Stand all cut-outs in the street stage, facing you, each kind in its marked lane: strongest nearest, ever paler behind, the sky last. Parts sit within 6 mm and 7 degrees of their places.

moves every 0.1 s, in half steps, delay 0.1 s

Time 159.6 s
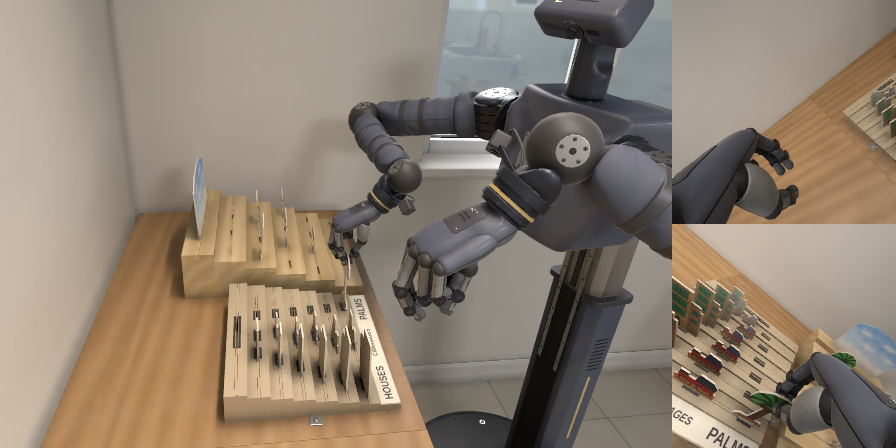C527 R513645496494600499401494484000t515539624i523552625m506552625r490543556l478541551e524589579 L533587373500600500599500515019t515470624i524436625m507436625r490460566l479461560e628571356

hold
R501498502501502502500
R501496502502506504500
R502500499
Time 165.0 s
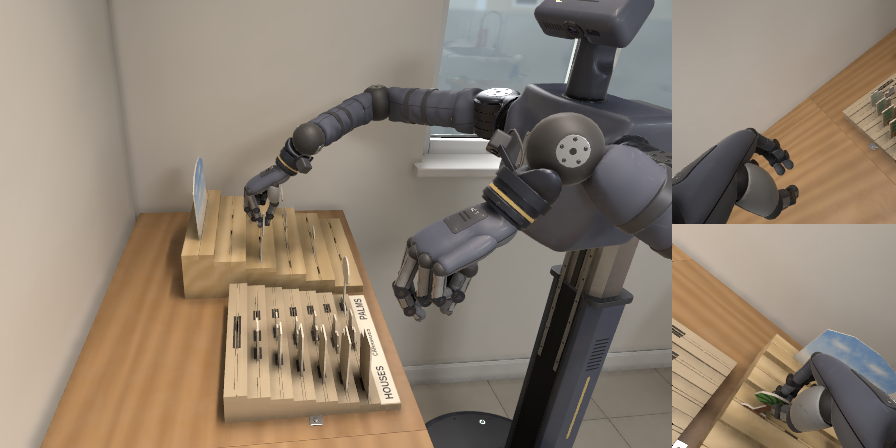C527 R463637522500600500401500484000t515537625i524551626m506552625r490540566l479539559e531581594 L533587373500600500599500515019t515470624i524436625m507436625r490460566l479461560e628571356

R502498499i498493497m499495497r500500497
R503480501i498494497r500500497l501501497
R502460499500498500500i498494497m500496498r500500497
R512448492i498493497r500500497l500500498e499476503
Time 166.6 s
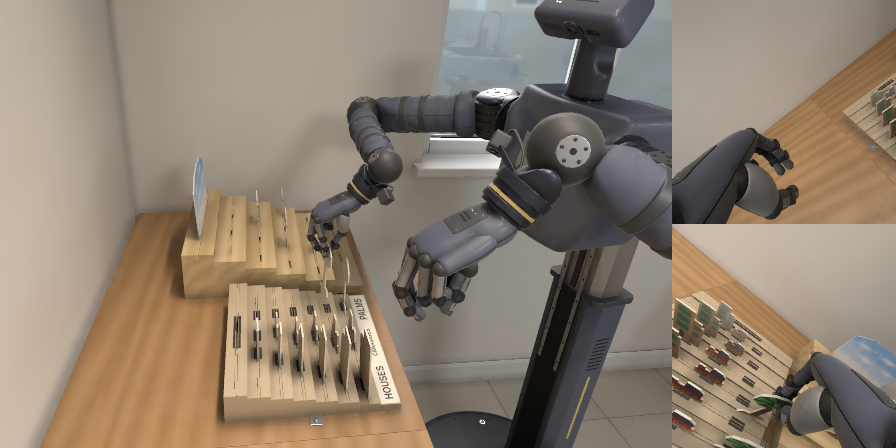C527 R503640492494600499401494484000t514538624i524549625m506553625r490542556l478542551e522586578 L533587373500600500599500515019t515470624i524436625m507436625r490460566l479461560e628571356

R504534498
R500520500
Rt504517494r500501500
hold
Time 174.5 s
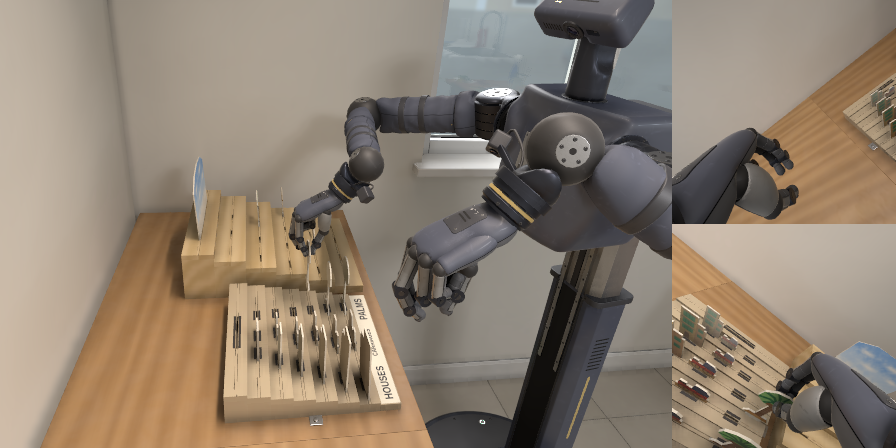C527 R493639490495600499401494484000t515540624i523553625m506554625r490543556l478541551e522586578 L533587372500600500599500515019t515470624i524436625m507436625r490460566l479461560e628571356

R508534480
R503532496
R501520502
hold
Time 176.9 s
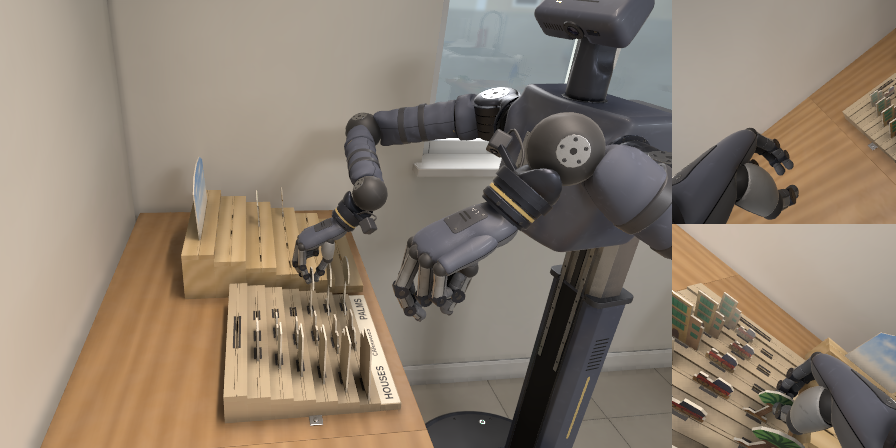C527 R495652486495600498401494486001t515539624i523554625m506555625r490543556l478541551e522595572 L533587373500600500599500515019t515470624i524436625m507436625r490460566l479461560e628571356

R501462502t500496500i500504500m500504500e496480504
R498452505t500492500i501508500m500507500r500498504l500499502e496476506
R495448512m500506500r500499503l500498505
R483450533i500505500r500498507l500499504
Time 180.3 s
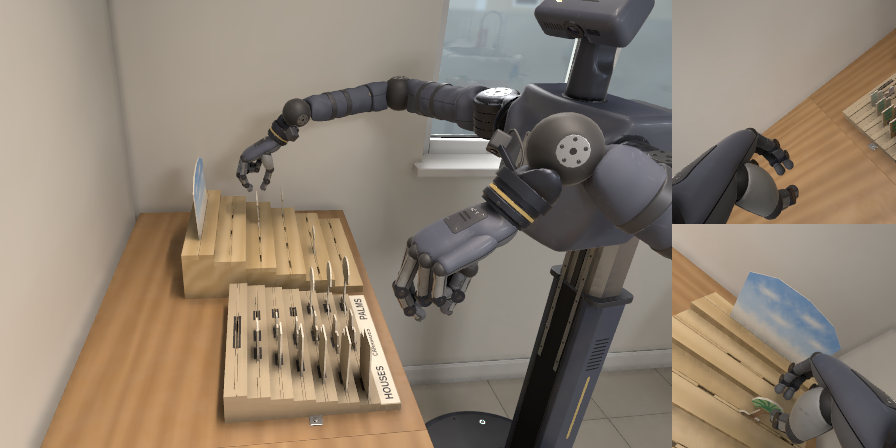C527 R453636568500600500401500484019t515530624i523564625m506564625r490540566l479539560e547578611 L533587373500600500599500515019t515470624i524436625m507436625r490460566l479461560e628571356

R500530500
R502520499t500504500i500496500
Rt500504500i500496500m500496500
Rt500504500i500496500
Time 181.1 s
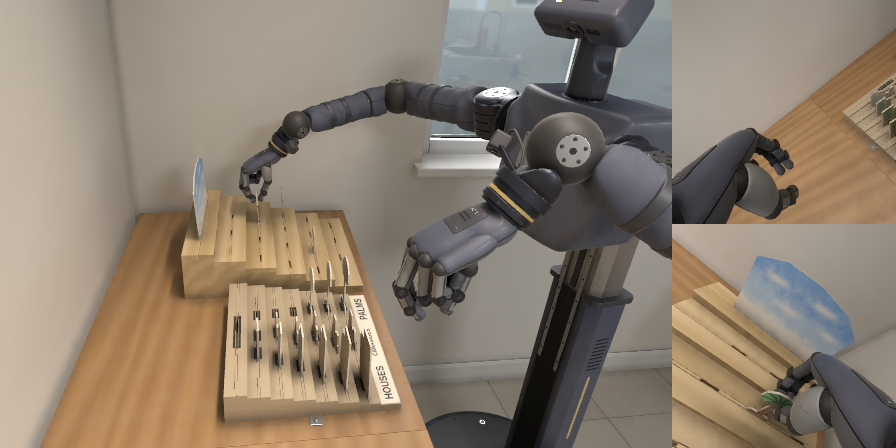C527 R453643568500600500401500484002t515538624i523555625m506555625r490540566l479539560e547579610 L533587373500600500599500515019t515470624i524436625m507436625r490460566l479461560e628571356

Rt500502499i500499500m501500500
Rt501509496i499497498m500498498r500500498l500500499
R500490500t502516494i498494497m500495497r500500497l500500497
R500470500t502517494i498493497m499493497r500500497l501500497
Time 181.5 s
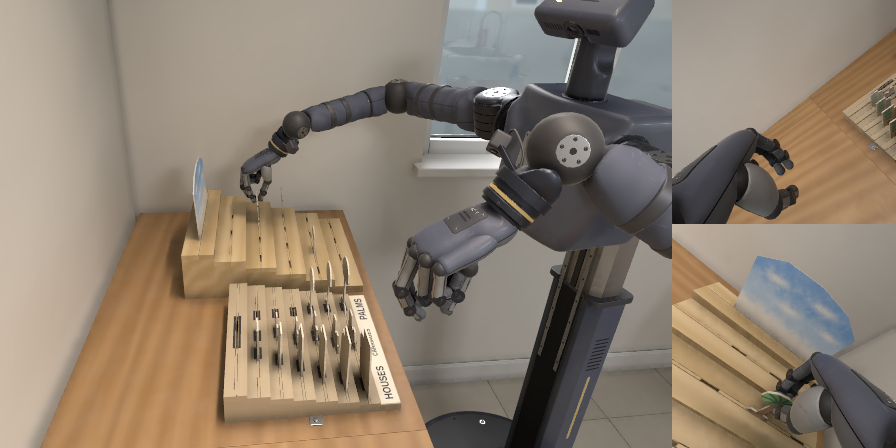C527 R453643568500600500401500484000t515539624i524554625m506554625r490540565l479539559e547579610 L533587373500600500599500515019t515470624i524436625m507436625r490460566l479461560e628571356

R503456492t502515495m499493497r500500497
R508456476i499492497m499493496r500500497l501501497
R519466450r500500497
R529480420499500503500r500500497l500500498
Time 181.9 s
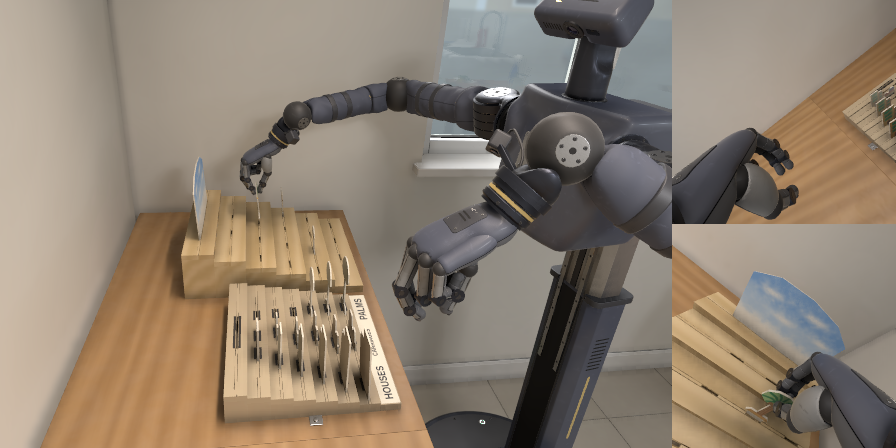C527 R454635566500600500401500484000t515541624i523554625m506554625r490540562l479539556e547578611 L533587373500600500599500515019t515470624i524436625m507436625r490460566l479461560e628571356

R535488401r500501497l500500498e482496487
R537494396
R537498396501500502500
R539504395r499501498l500501499
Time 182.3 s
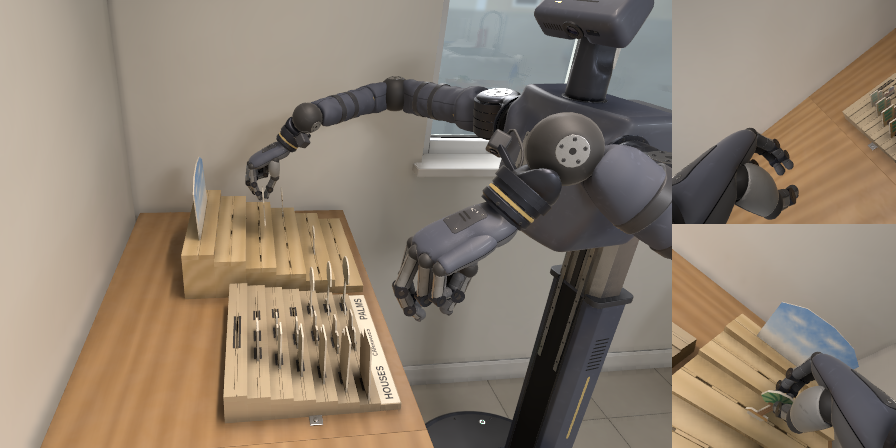C527 R461632546498600500401498484000t515540624i524553625m506554624r491541558l479540553e543577608 L533587373500600500599500515019t515470624i524436625m507436625r490460566l479461560e628571356

R539506395499500503500
R539508395e460512455
R540510397r500502499l500501499e455508447
R540512397498498501500e455514438
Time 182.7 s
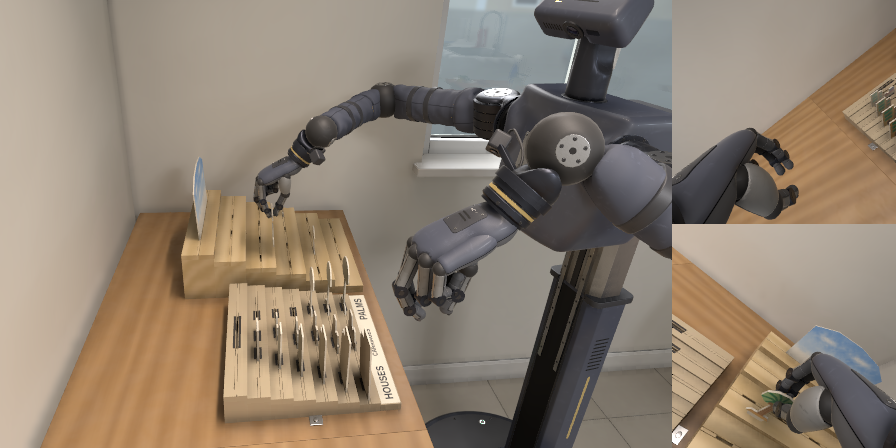C527 R470633523496600499401496485000t515540624i524553625m506554624r490541557l479541552e535580599 L533587373500600500599500515019t515470624i524436625m507436625r490460566l479461560e628571356

R537514396499498503500e455516433
R537518396
R537522401501500502500
R534524407499500503500
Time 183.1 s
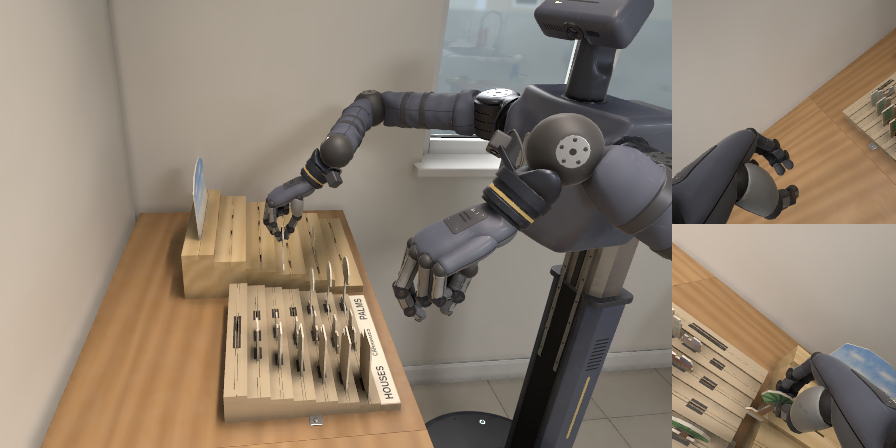C527 R478636501495600499401495484000t515540624i524553625m506554624r490543556l478542551e525584584 L533587373500600500599500515019t515470624i524436625m507436625r490460566l479461560e627571356

R529528420
R522532442
R514534466e493514463
R505534488
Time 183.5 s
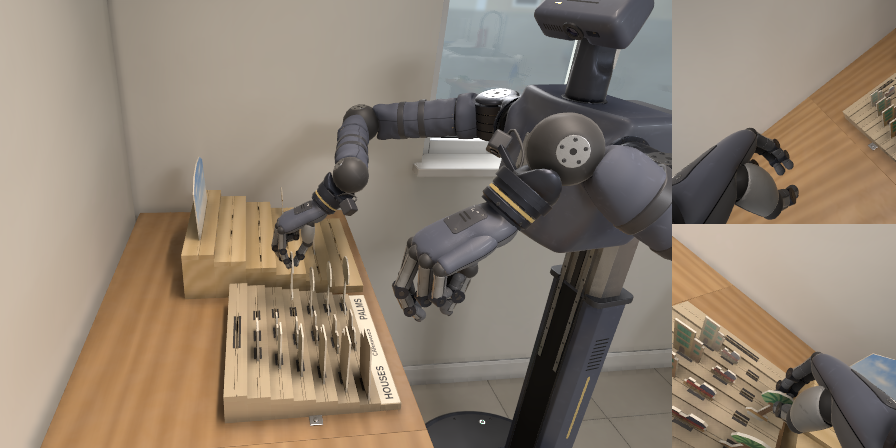C527 R484642483494600499402494484000t515540624i524553625m506554624r490543556l478542551e520590569 L533587372500600500599500515019t515470624i524436625m507436625r490460566l479461560e627571356

R500526500
hold
hold
hold
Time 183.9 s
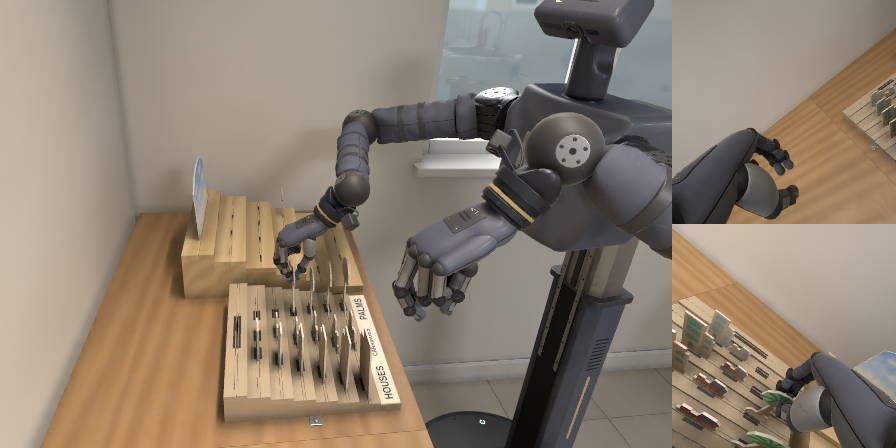C527 R485648482494600499402494484000t515540624i524553625m506554624r490543556l478542551e520592567 L533587373500600500599500515019t515470624i524436625m507436625r490460566l479461560e628571356

R502500499501502502500
R503504501499502503500
R504508503496502502500
R501510502
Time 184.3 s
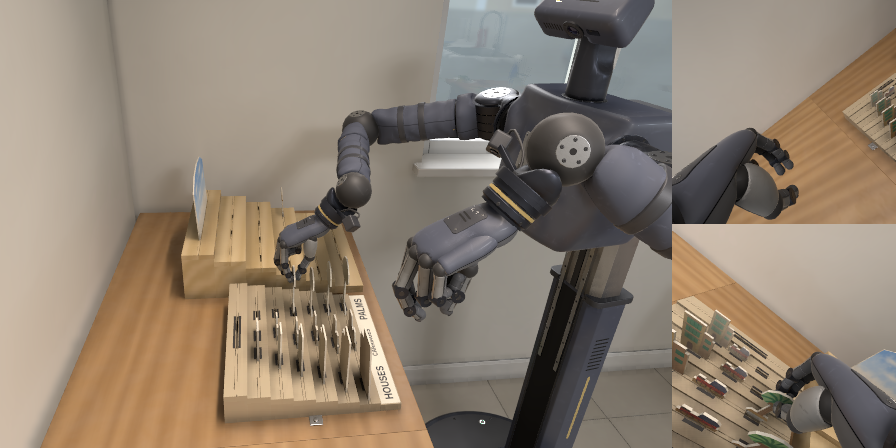C527 R485648481493600499401493485000t515540624i524553625m506554624r490543556l478542551e520592567 L533587373500600500599500515019t515470624i524436625m507436625r490460566l479461560e628571356

R498510501
R500510500
R500510500
R500510500
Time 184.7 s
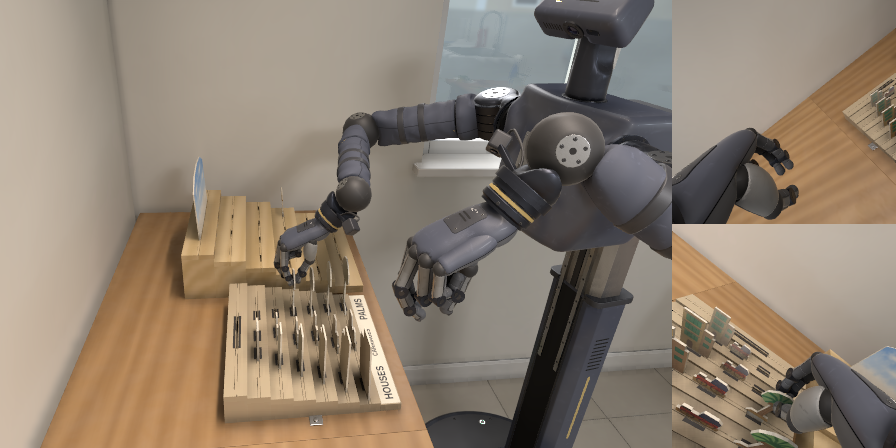C527 R485651482492600497401492485000t515540624i524553625m506554624r490543556l478542551e520593567 L533587373500600500599500515019t515470624i524436625m507436625r490460566l479461560e628571356

R501510502
R501508502
R500508500
hold
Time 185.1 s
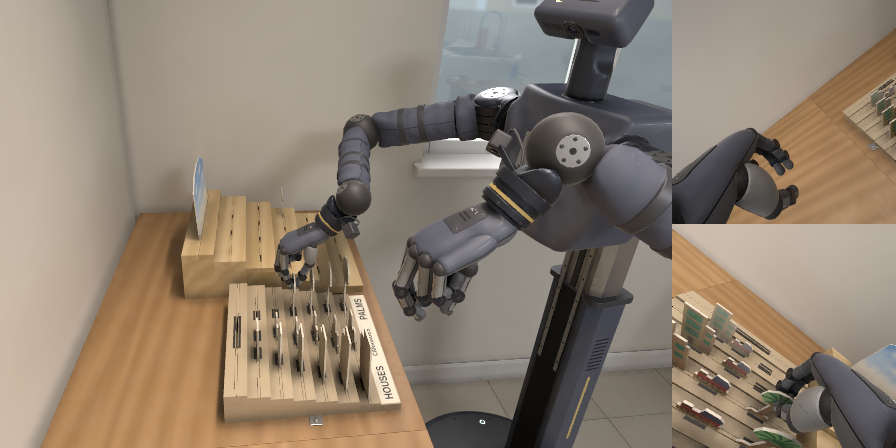C527 R485653482493600497401492485000t515540624i524553625m506554624r490543556l478542551e521594567 L533587373500600500599500515019t515470624i524436625m507436625r490460566l479461560e628571356

hold
R500504500t501511496i498494497m500495498
Rt500504499i499498499m500498499
R500502500t500499500i500501500m500501500
R500496500t500498500i500502500m500502500
R500478500t500497500i500503500m500503500
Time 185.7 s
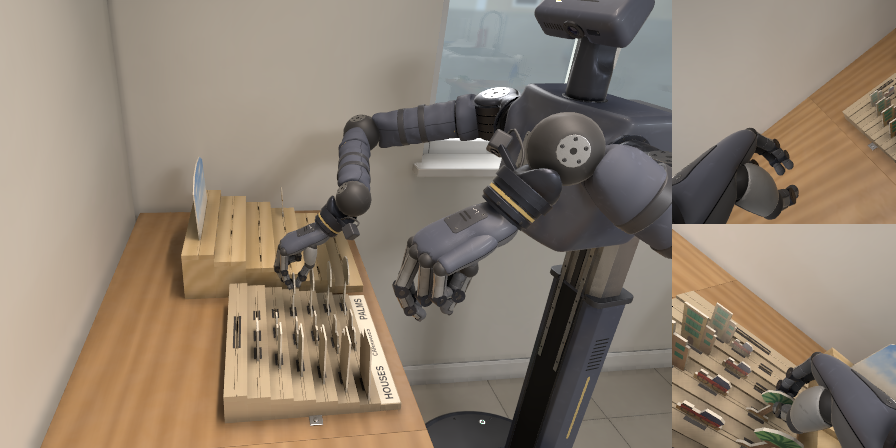C527 R485653482492600497401492485000t515539624i524554625m506554625r490543556l478542551e521595567 L533587373500600500599500515019t515470624i524436625m507436625r490460566l479461560e628571356

R499458503t500496500i500504500m500504500
R499448507t500492500i500508500m500507500r500498504l500499504e495470507
R497446517r500499504l500499503
R493450544502500499500m500504500r500498507l501498506
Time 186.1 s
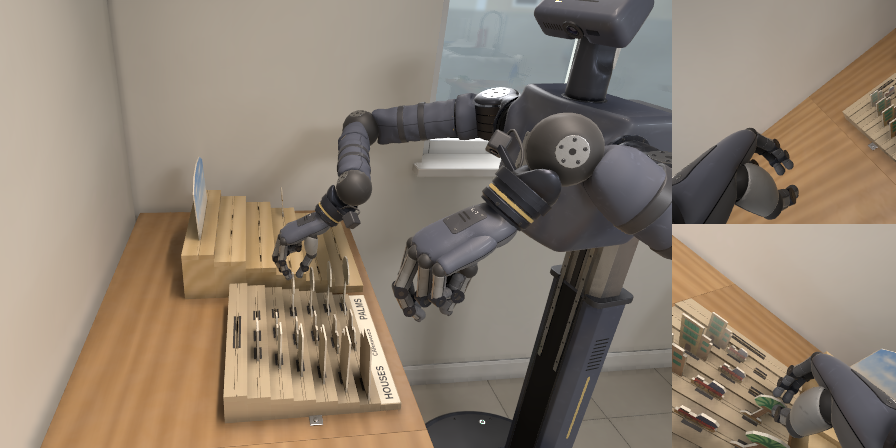C527 R485645482492600497401492485010t515534624i524559625m506560625r490542557l478541552e520591568 L533587373500600500599500515019t515470624i524436625m507436625r490460566l479461560e628571356

R490456570501500497500l500500503
R486466592501500497500r500500503l500500503
R483474605501500497500r500500502l500500502e542472591
R483480609r500500502e550474589
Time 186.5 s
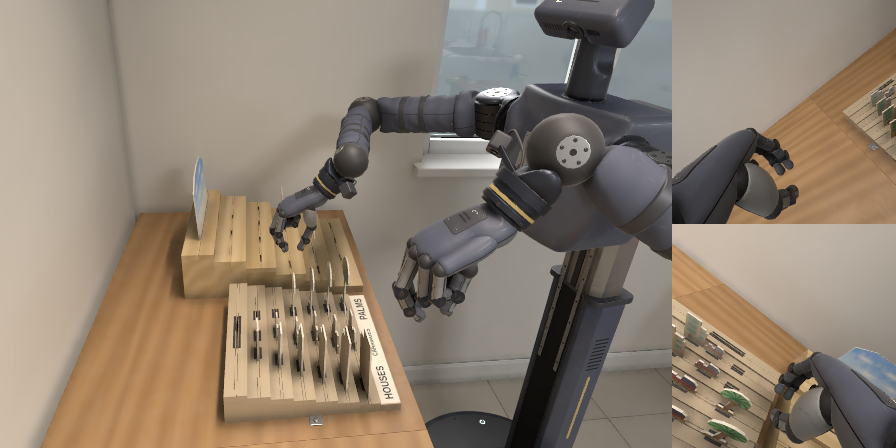C527 R483636496493600498401493485018t515530624i524564625m506563625r490541563l478540557e524585581 L533587372500600500599500515019t515470624i524436625m507436625r490460566l479461560e628571356

R483484609501498497500e557476586
R484488607r500500501l501500501e560476579
R483490609501500497500
R483494609l500499501
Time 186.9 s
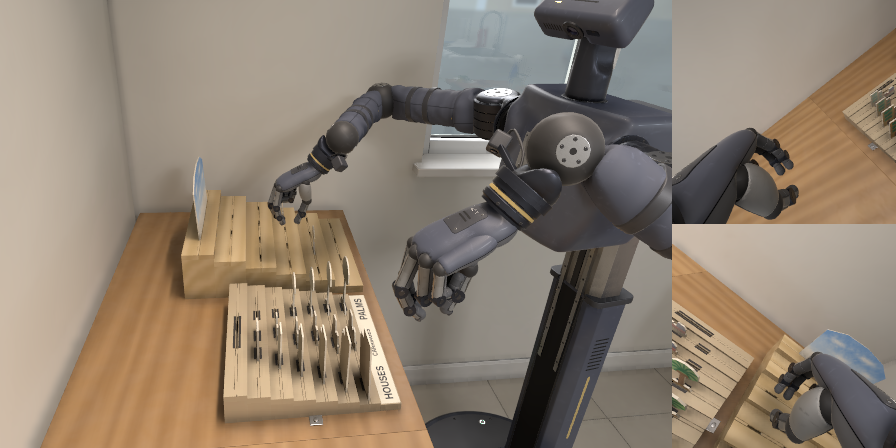C527 R480632517495600499401495485019t515530624i524564625m506563625r490541565l478540559e536580600 L533587373500600500599500515019t515470624i524436625m507436625r490460566l479461560e627571356

R482494610501500497500
R482496610m500501500
R483496609
R483498609501500497500l501500500
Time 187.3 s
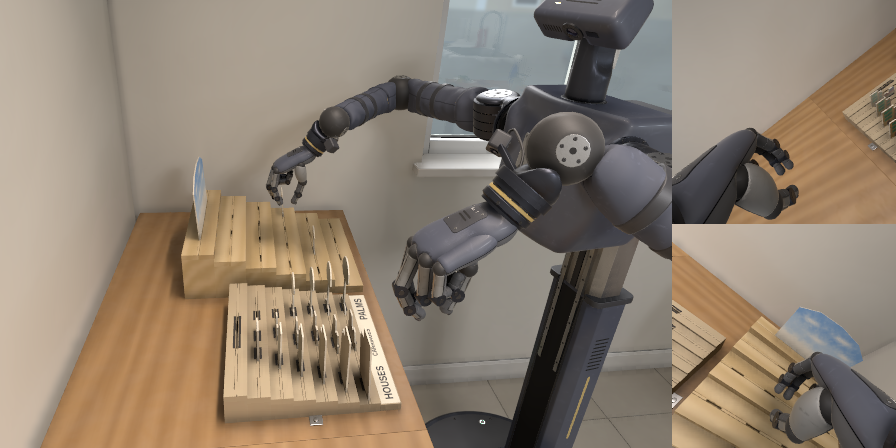C527 R476631544497600499401497484019t515530624i524564625m506564625r490541566l478539560e550577613 L533587373500600500599500515019t515470624i524436625m507436625r490460566l479461560e627572356

R483500609
R482502610
R482504610502500499500
R483508607501500497500
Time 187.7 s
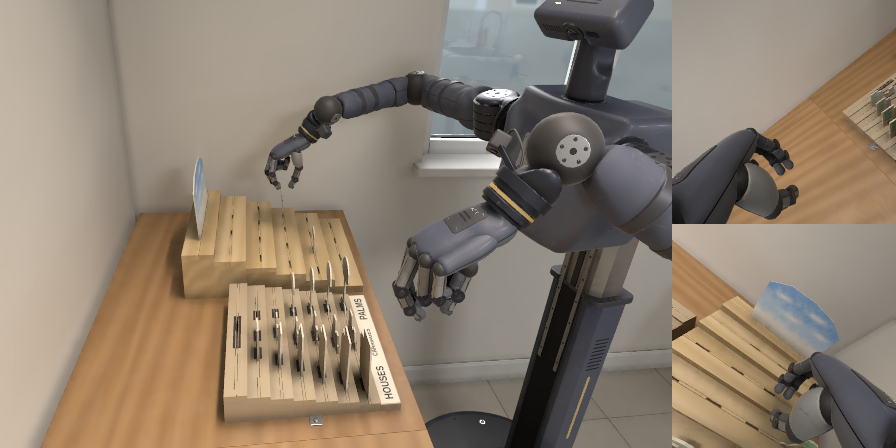C527 R472631568498600499401498484019t515530624i524564625m506564625r490541566l479539560e562575620 L533587373500600500599500515019t515470624i524436625m507436625r490460566l479461560e627572356

R483512600501500497500
R488518582
R491524563
R496530536
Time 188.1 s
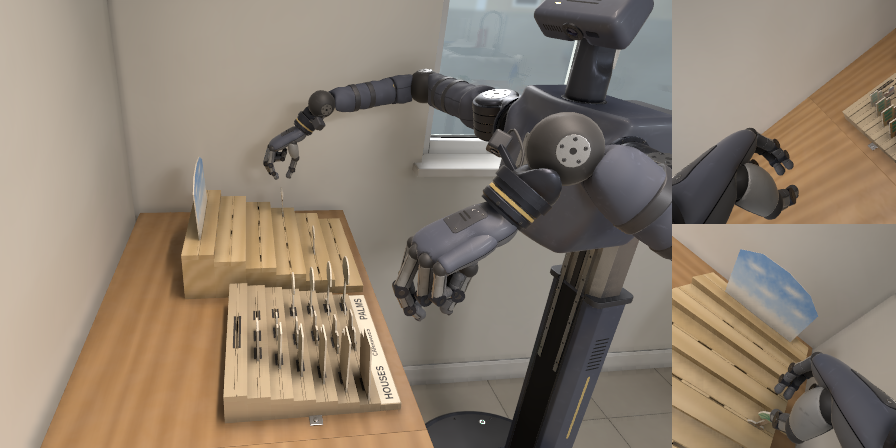C527 R468634589500600500401500484019t515530624i524564625m506564625r490541566l479539560e566574622 L533587373500600500599500515019t515470624i524436625m507436625r490460566l479461560e627572356

R498532514
R499520503
hold
hold
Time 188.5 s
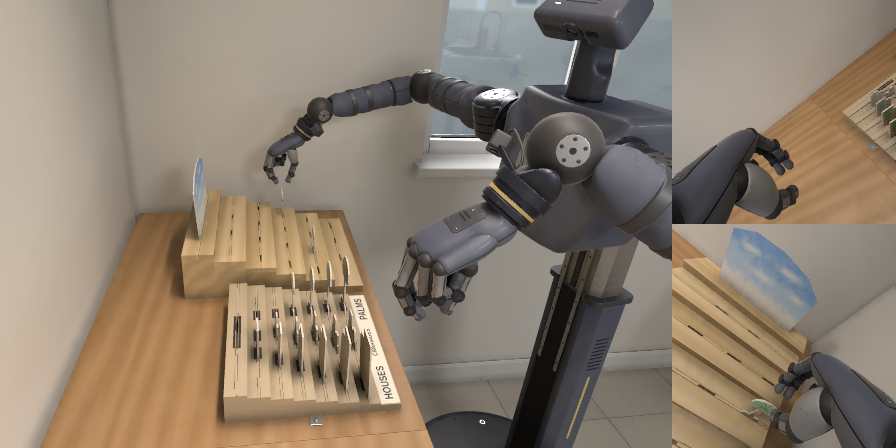C527 R468639595500600500401500484019t515530624i524564625m506564625r490541566l479539560e566574622 L533587373500600500599500515019t515470624i524436625m507436625r490460566l479461560e627572356

hold
R499514498
R499530498
R500540500
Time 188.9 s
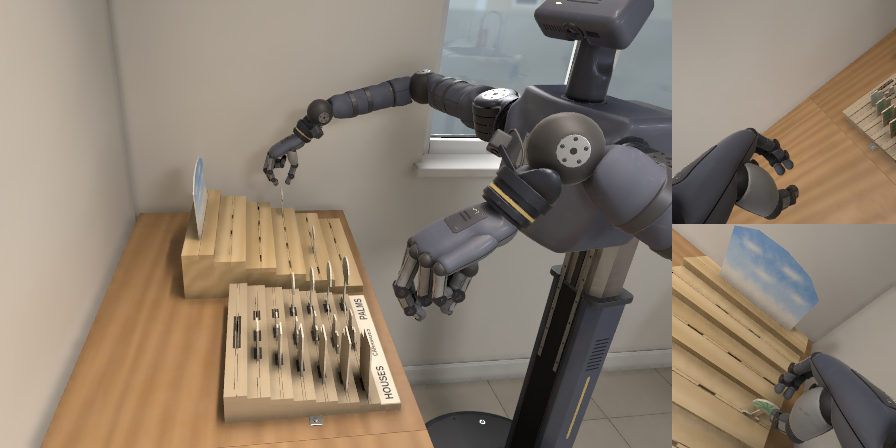C527 R468641594500600500401500484019t515530624i524564625m506564625r490541566l479539560e566574622 L533587373500600500599500515019t515470624i524436625m507436625r490460566l479461560e627572356

R501540502t500503500i500497500m500497500
R501534502t500504500i500496500
R500526500m500496500
R502514499t500504500i500496500m500496500
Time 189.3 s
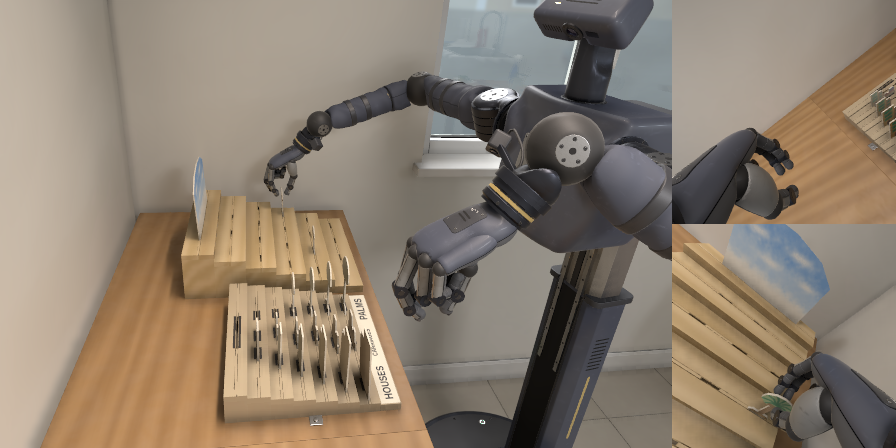C527 R468649595500600500401500484013t515533624i524561625m506562625r490541566l479539560e564575621 L533587373500600500599500515019t515470624i524436625m507436625r490460566l479461560e627572356

Ri500496500
R500498500t500503500i500496500m500496500
Rt500503500i500496500m500496500
Rt500504500i500496500m500496500
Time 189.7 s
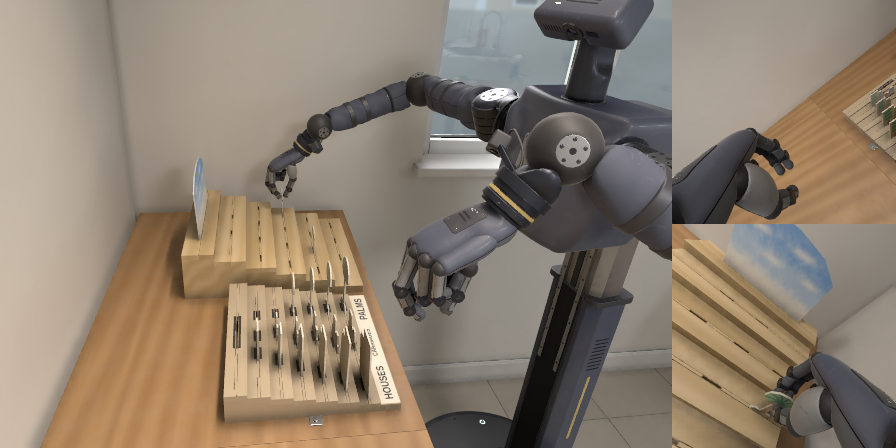C527 R468651594500600500401500484005t515536624i524556625m506557625r490541566l479539560e564576621 L533587373500600500599500515019t515470624i524436625m507436625r490460566l479461560e627572356

Ri500496500m500496500
Rt500500501i500496500m500496500
Rt500501500i499499500m500501500
R500498500t501509497i499497499m500499499r500500499l500500499
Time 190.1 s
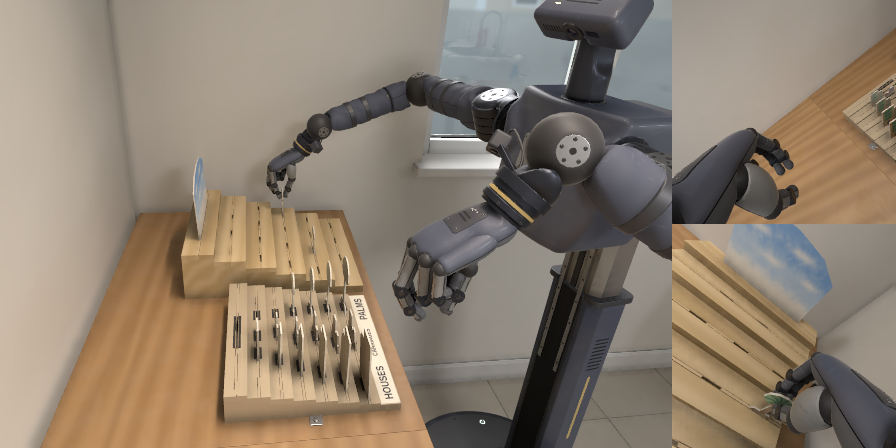C527 R468650594500600500401500484001t515537625i524553626m506553625r490541566l479539560e564576621 L533587373500600500599500515019t515470624i524436625m507436625r490460566l479461560e627572356

R500482500t502516494i498495497m500496497r500500497l500500497
R499466498t502518493i498492496m500493496l501500497
R503460487t502516494r500500497
R503462470i498491497m499493497r500500497l501501497
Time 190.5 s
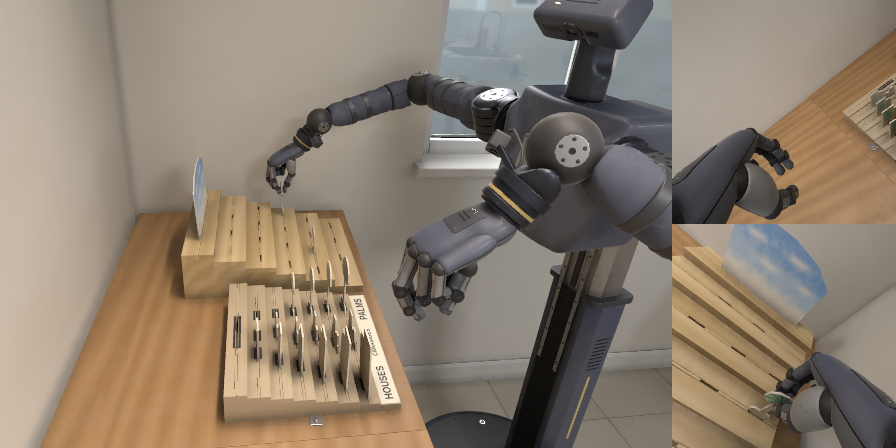C527 R468646594500600500401500484000t515540624i524553625m507554624r490540563l479539557e565575621 L533587373500600500599500515019t515470624i524436625m507436625r490460566l479461560e627572356

R504466442
R504474415501500502500r500500497l500500498
R506482401r500500497l500500498e475502490
R508486395498500501500e465502484
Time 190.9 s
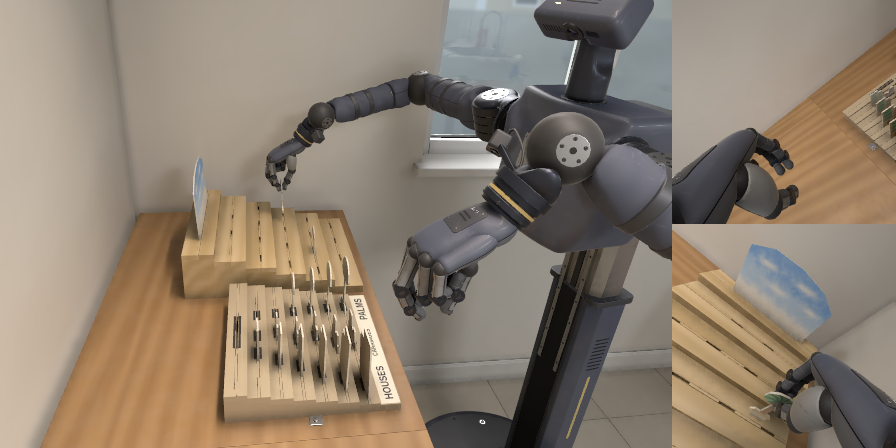C527 R468639582499600500401499484000t515540624i524553626m506553625r490540560l479540554e564575621 L533587373500600500599500515019t515470624i524436625m507436625r490460566l479461560e627572356

R508488395498500501500e459504480
R509492397r499501498l500501499e456510475
R507494398499500503500e452510471
R506496396
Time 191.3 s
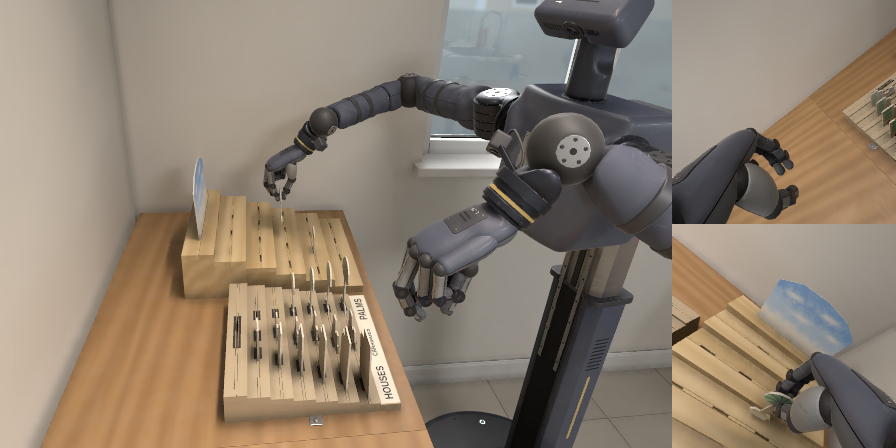C527 R470637557498600500401498485000t515540624i524553626m506553625r490541557l479540552e555576616 L533587373500600500599500515019t515470624i524436625m507436625r490460566l479461560e628571356

R508496395t501516494r500501499l500501499
R508498395501500502500
R508498395
R508500395499500503500t502516494r500502499e441514440
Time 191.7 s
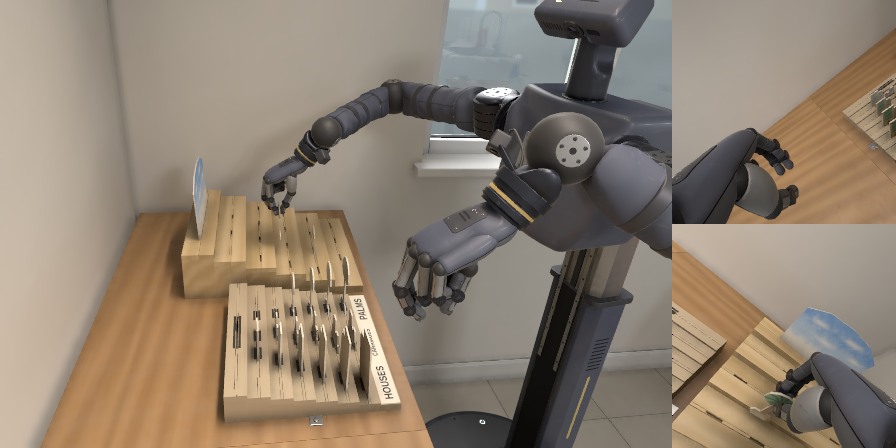C527 R472636537497600500401497485000t515540624i524553625m506553625r490542556l478541551e543579608 L533587373500600500599500515019t515470624i524436625m507436625r490460566l479461560e628571356

R508502395e442512435
R506502396e444512430
R508506395498498501500e447514422
R509508397499498503500e452516419
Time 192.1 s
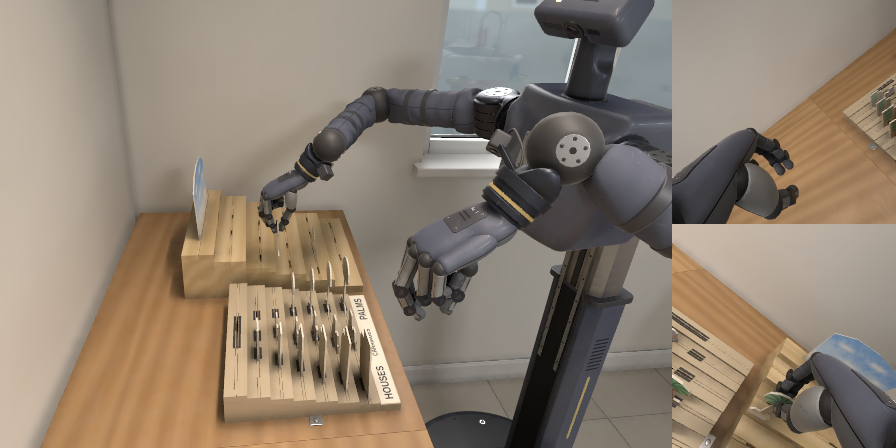C527 R473637511495600499401495485000t515540624i524553625m506553625r490543556l478542551e531582593 L533587373500600500599500515019t515470624i524436625m507436625r490460566l479461560e628571356

R507510398e457516414
R508512400499500503500e462516412
R509518406e470518414
R506522419e478520421
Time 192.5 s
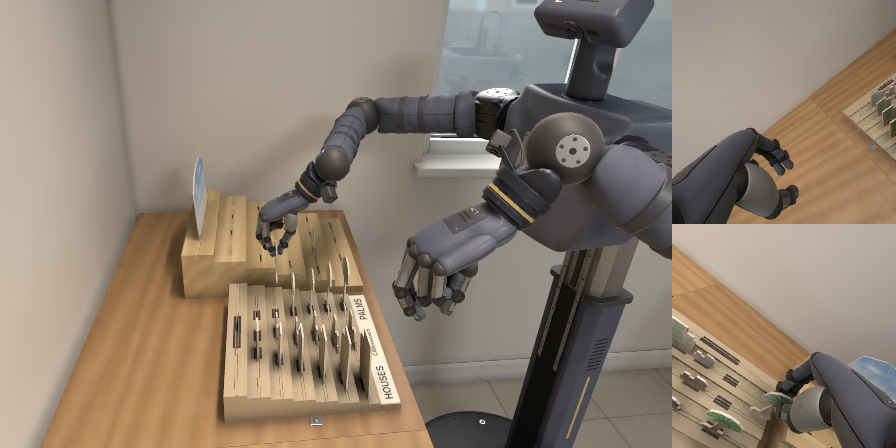C527 R475639489494600499401494484000t515540624i524553625m506553625r490543556l478542551e521585575 L533587373500600500599500515019t515470624i524436625m507436625r490460566l479461560e628571356

R505528439e487520439
R503532461e494518462
R500534482e499516480
R501530497
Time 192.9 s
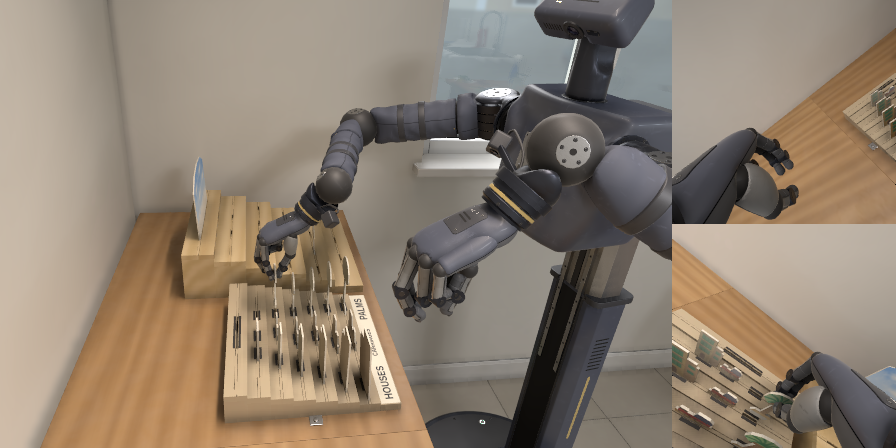C527 R476646477494600499401494484000t515540624i524553625m506553625r490543556l478542551e518589562 L533587372500600500599500515019t515470624i524436625m507436625r490460566l479461560e628571356

R501518502
hold
hold
hold
R501500502501502502500
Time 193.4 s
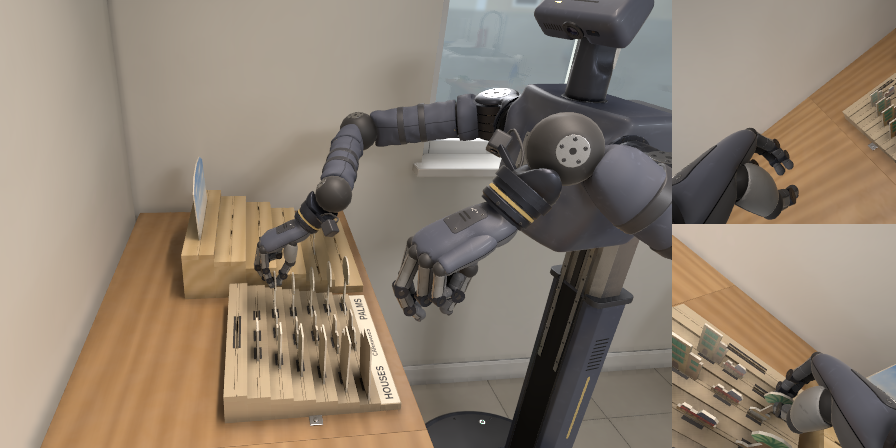C527 R476649477494600499401493484000t515540624i524553625m506553625r490543556l478542551e518592561 L533587373500600500599500515019t515470624i524436625m507436625r490460566l479461560e628571356

R501504502499506503500
R503508501496506502500
R503510501497504499500
R501510502
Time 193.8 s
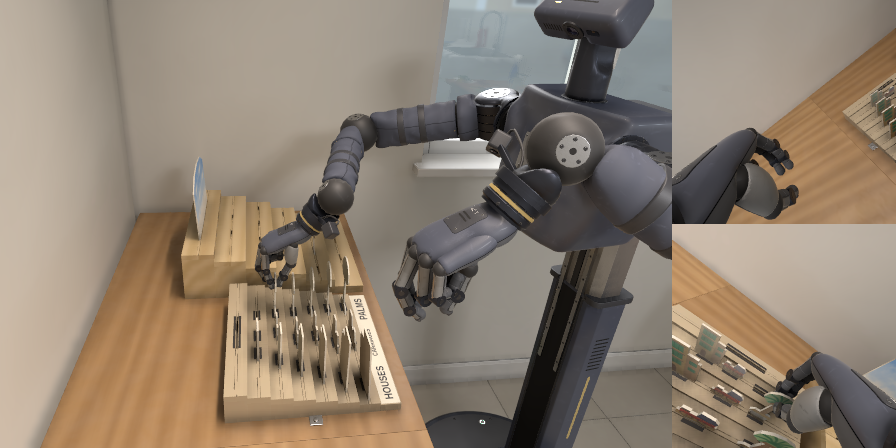C527 R476650477492600498401492488000t515540624i524553625m506553625r490543556l478542551e518593561 L533587373500600500599500515019t515470624i524436625m507436625r490460566l479461560e628571356

R498510501
R498510501
R500510500
R500508500
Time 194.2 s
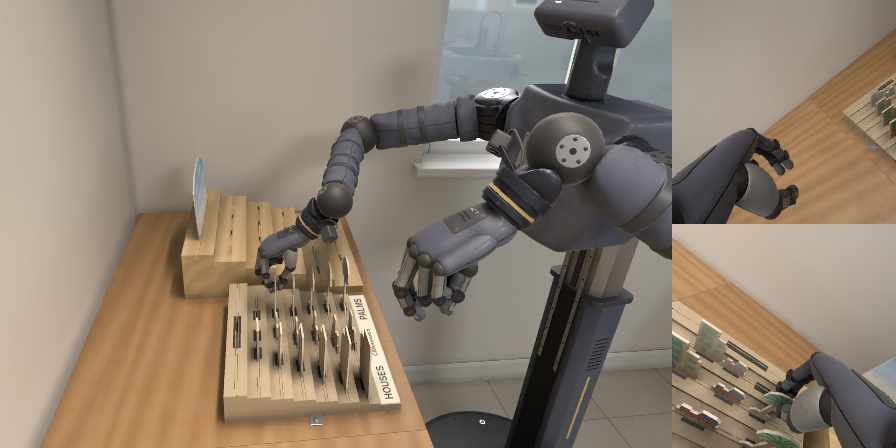C527 R476652477493600498401493488000t515540624i524553625m506553625r490543556l478542551e519594560 L533587373500600500599500515019t515470624i524436625m507436625r490460566l479461560e628571356

R501508502
R501508502
hold
hold
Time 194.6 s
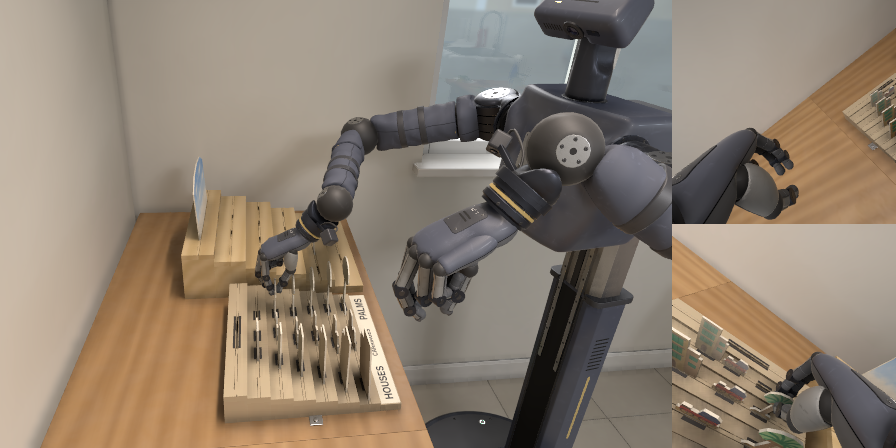C527 R476654477493600498401492488000t515540624i523553625m506553625r490543556l478542551e519595560 L533587373500600500599500515019t515470624i524436625m507436625r490460566l479461560e628571356

R500504500t501508497i499496498m500496498
Rt500501500i500499500m500499500
R500502500t500499500i500502500m500502500
R500496500t500498500i500503500m500503500
R500478500t500497500i500504500m500504500
R501460502t500492500i500509500m500508500r500499502l500499501
